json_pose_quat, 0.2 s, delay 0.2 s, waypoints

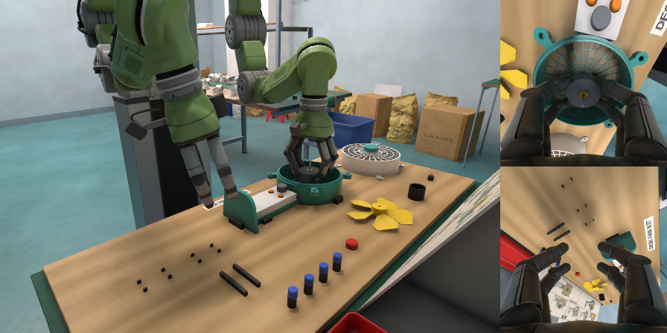R 483 -220 142, 13 22 -97, -87 49 0, 43, tips 18 -30 147, 18 29 146, -18 29 146, -18 -30 146. L 427 87 61, 0 0 -100, -98 -19 0, 30, tips 19 23 146, 18 -23 146, -18 -24 146, -18 24 145. Base. Camera 853 -475 351, -70 61 -37, 67 75 -2
{"right": {"position": [0.483, -0.220, 0.142], "rotation": [0.111, -0.500, 0.856, 0.065], "gripper": 0.043, "thumb": [0.018, -0.030, 0.147], "index": [0.018, 0.029, 0.146], "middle": [-0.018, 0.029, 0.146], "ring": [-0.018, -0.030, 0.146]}, "left": {"position": [0.427, 0.087, 0.061], "rotation": [0.003, 0.770, -0.638, 0.000], "gripper": 0.030, "thumb": [0.019, 0.023, 0.146], "index": [0.018, -0.023, 0.146], "middle": [-0.018, -0.024, 0.146], "ring": [-0.018, 0.024, 0.145]}, "base": [0.000, 0.000, 0.000]}

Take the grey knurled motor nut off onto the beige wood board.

{"right": {"position": [0.482, -0.219, 0.142], "rotation": [0.112, -0.503, 0.855, 0.066], "gripper": 0.044, "index": [0.018, 0.030, 0.147], "middle": [-0.018, 0.030, 0.146], "ring": [-0.018, -0.031, 0.146]}, "left": {"position": [0.427, 0.088, 0.063], "rotation": [0.003, 0.825, -0.565, -0.001], "gripper": 0.015, "thumb": [0.019, 0.001, 0.137], "index": [0.019, 0.009, 0.132], "middle": [-0.017, 0.006, 0.132], "ring": [-0.017, -0.005, 0.132]}}
